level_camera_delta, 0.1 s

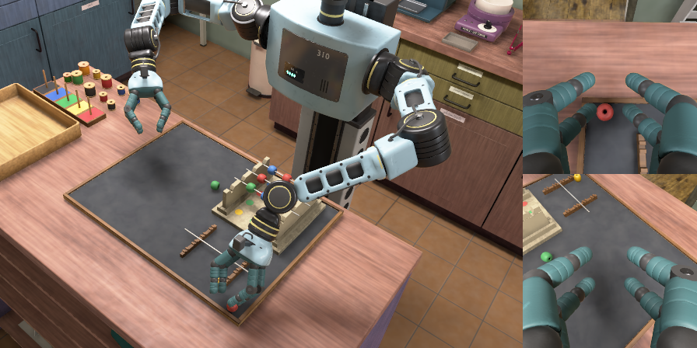R -210 790 1024, 17 62 -77, -98 0 -22, 33, tips 19 -25 131, 19 24 131, -19 24 131, -19 -24 131. L 4 882 615, -42 71 -56, -80 0 60, 29, tips 19 23 131, 19 -22 131, -19 -22 131, -19 22 131. Base. Camera 949, 5 67 74, 100 -8 0

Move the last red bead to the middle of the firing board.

R500500500500500500499t500500500i500500500m500500500r500500500 L500505500499501500499i500499500m500500500r500500500
